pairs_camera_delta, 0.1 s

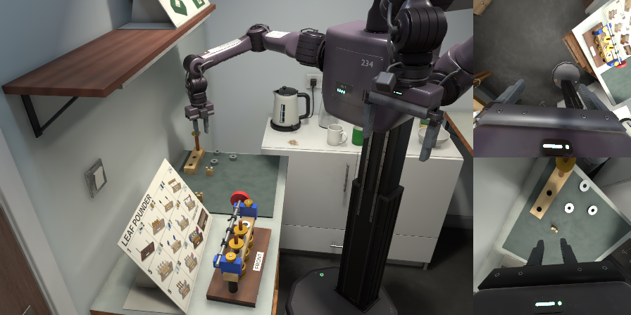R -147 -109 1551, 4 86 52, 85 -30 43, 33. L 302 -30 707, 4 85 52, -63 -39 68, 110. Base. Camera 930, -4 -85 -52

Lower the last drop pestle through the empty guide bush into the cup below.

R: position x=-16 y=-24 z=+46 rotation rx=+0.3 ry=-0.1 rz=+0.2 | L: position x=+0 y=+0 z=+0 | base forward=+0 left=+0 turn_left=+0.0
